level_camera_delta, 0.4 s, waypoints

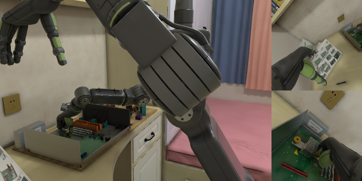R -334 473 1034, 0 100 0, -89 0 45, 17, tips 15 24 124, 15 69 125, 7 44 74, -10 40 66, -22 39 59. L -208 57 499, 0 100 2, 96 0 -27, 96, tips 15 12 123, 21 -106 124, 4 -106 125, -13 -107 122, -28 -104 102. Base. Camera 531, 0 25 97, 100 1 0

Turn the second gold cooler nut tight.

R505500536500500500499t500500500i500500500m500500500r500500500l500500500 L500500500
